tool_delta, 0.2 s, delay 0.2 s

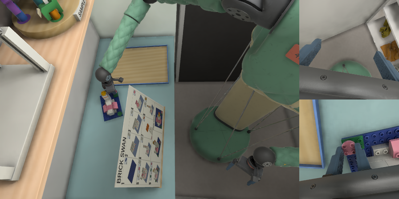R -350 1005 525, 0 100 0, 28 0 -96, 24. L 372 1060 -1, -32 86 -39, -78 0 63, 110. Base. Camera 1049, -10 91 41, 99 11 0

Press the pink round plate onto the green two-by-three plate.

R499500508500500500476 L500500500 B500500500
